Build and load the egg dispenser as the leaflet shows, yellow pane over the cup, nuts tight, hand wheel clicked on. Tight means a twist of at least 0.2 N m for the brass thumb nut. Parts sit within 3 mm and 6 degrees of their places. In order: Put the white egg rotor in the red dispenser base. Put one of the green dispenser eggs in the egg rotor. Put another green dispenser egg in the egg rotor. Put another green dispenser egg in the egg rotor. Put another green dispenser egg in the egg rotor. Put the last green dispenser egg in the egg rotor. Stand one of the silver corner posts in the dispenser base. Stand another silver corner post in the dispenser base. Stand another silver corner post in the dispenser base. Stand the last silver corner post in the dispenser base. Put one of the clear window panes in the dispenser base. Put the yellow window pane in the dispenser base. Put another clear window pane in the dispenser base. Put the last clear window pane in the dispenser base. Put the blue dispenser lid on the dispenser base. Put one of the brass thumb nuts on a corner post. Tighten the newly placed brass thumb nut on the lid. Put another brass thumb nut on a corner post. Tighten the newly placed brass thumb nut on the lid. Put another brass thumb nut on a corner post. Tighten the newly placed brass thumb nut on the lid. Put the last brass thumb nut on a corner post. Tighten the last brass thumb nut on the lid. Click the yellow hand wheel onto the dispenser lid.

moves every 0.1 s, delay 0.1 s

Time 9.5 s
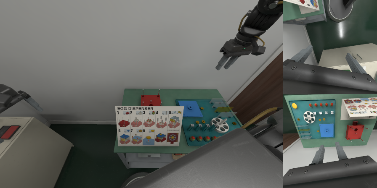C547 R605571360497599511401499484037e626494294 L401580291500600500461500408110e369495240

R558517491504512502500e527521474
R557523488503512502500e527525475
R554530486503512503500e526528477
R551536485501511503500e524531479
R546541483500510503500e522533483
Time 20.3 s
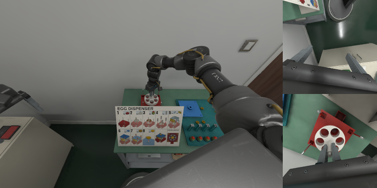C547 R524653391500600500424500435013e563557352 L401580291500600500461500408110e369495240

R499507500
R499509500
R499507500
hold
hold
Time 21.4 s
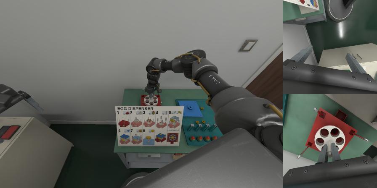C547 R524659391500600500424500435013e561561352 L401580291500600500461500408110e369495240

hold
hold
hold
hold
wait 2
R501500500
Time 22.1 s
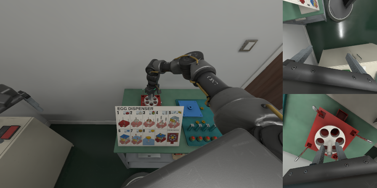C547 R524661391501600500424501435034e560562352 L401580291500600500461500408110e369495240

hold
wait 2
R500493500
R500484500
R501469500
R505459498
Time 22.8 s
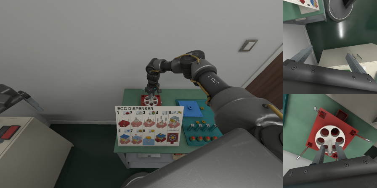C547 R524659391501600500424501435034e561560352 L401580291500600500461500408110e369495240

R520459495
R538468490499498500508
R553483486499497500500e556481493
R558493483499497501500
R559499479500497500500
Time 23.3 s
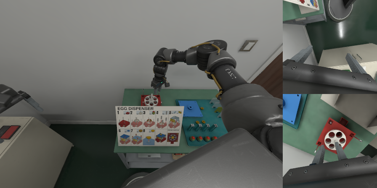C547 R536642388501600500426501433041e578549351 L401580291500600500461500408110e369495240

R556500475500497500500
R554500470500497500500 L499500499
R552499466499497500500
R549498462499497500500
R546499459499497500500e551500467
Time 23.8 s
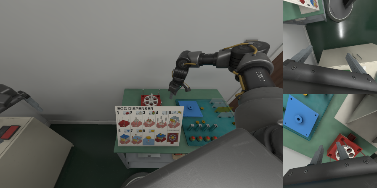C547 R563642375500600500429500430042e606547340 L401580291500600500461500408110e369495240

R541499455500498500500e546499465
R537499451500497500500
R532499447500497500500
R528500445499497500500
R523503444499497499500
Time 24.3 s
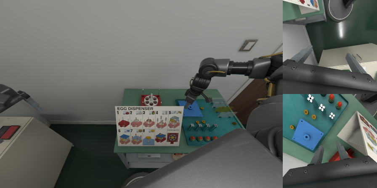C547 R583641352500600501433500426042e630548321 L401580291500600500461500408110e369495240

R520509444499497499500
R516520446499497500500
R512530450499497500500
R507542461500497500500
R504551472500497500500
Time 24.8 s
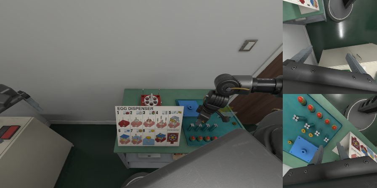C547 R592648326500600500437500423042e642554305 L401580291500600500461500408110e369495240

R503554482
R502550489e491517512
R501538494500499500500e492518509
R500525497e495513506
R500511500e498505503
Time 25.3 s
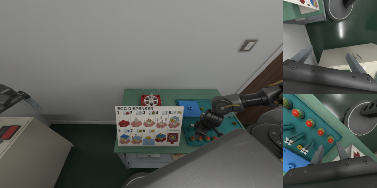C547 R593672316501600499439500421042e639561308 L401580291500600500461500408110e369495240

hold
R499500500
hold
hold
hold
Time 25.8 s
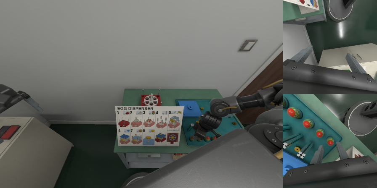C547 R593675316501600500439500421042e638563309 L401580291500600500461500408110e369495240

hold
R500504500
R499510500
R499517500500500501500
R499521501
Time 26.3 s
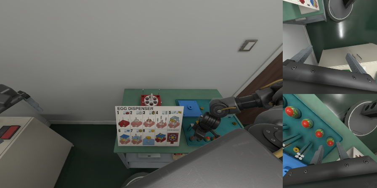C547 R593677316501600500439500421042e638564310 L401580291500600500461500408110e369495240

R499519501
R499513500
R500506499
hold
hold
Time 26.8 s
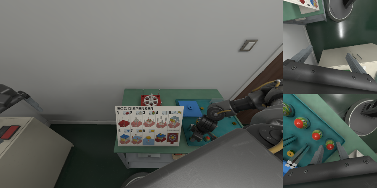C547 R593684316500600500439500421042e635567313 L401580291500600500461500408110e369495240

R500500500500500500480
hold
hold
hold
hold
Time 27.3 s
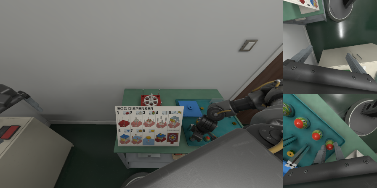C547 R593684316500600500439500421027e635568313 L401580291500600500461500408110e369495240

hold
R500500500500500500495
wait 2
R500493500
R500484500
R500470500
R500458500
R500448503500499500500
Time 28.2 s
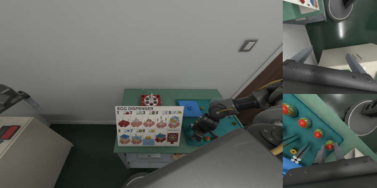C547 R593678316500600500439500421027e637564310 L401580291500600500461500408110e369495240

R499443508500497500500
R499443516500493499500
R498446524500489499500
R496457537499488499500
R494470548499488499500
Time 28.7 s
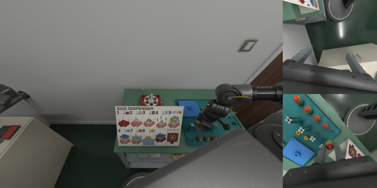C547 R592652322500600501446500416027e643556303 L401580291500600500461500408110e369495240

R489480556499488500500e481494532
R484486559500488500500e476493536
R478492557501488500500e470494541
R473497555501487499500
R469499552501487500500
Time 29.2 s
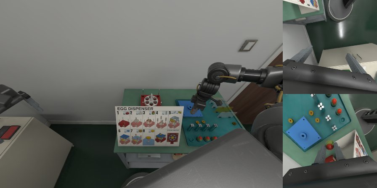C547 R587642347500600499464499407027e634553316 L401580291500600500461500408110e368495240

R465500550501488500500
R460501546501488500500e454492538
R455501541501488500500e450491536
R450500536501488500500e447494533
R448500529500489500500e448498529
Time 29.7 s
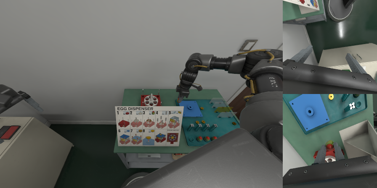C547 R569642371500600500485500401027e612550336 L401580291500600500461500408110e368495240

R445499525500488500500
R444502520500488500500
R443507517501488500500
R447514513501489500500
R463528508501492500500
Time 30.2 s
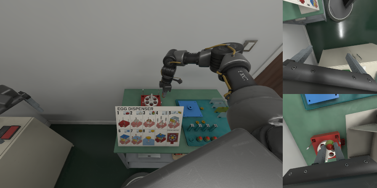C547 R542643383500600499505499400027e586551349 L401581291500600500461500408110e368496240

R481538504
R495536501
R501524501
R502511500
hold
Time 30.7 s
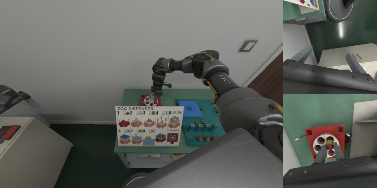C547 R532658386500600500512500401027e573561351 L401581291500600500461500408110e369496240

R499500499
hold
hold
hold
hold
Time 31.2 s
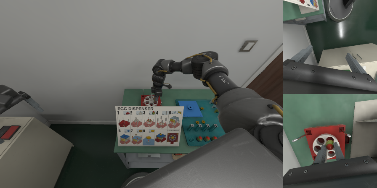C547 R532659386500600500512500401027e574561351 L401581291500600500461500408110e369496240

hold
hold
hold
R500505500
R500510500
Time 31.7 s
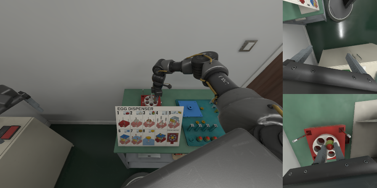C547 R532659386500600500512500401027e573561351 L401581291500600500461500408110e369496240

R500517500
R500519501
R500518501
R500513500
R500509500
